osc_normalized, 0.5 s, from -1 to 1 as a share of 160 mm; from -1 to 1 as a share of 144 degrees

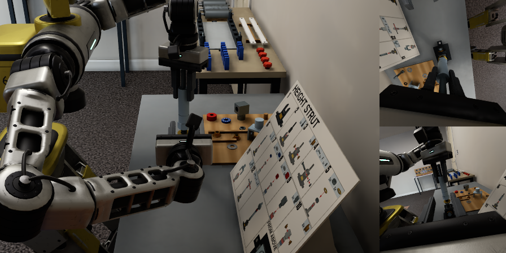R 321 -152 205, 1 100 0, 100 -1 0, 37. L 322 -5 220, -1 -1 -100, -88 48 0, 27. Base. Camera 308 -1038 669, 3 89 -46, 100 -3 0

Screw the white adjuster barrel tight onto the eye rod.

[0.000, 0.000, 0.000, 0.000, 0.000, 0.000, 0.32, -0.001, 0.000, -0.004, 0.000, -0.002, -0.446, 0.99, 0.000, 0.000, 0.000]
